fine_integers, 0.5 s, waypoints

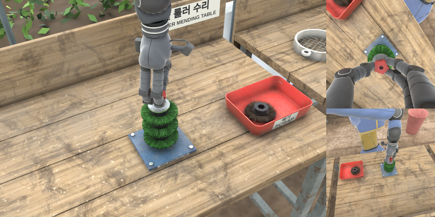R 766 -91 189, 1 0 -100, -50 86 -1, 22, tips 0 -24 176, 15 21 177, -15 21 178. Base. Camera 245 347 746, 56 -49 -67, -68 -73 -4
76642,-9107,18862,-8154,30280,-76,2219,0,-2370,17617,1517,2129,17736,-1517,2070,17753,0,0,0

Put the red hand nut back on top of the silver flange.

76490,-9131,18684,5339,30906,-33,751,0,-1121,17196,1517,1118,17413,-1517,1157,17473,-1,3,-3
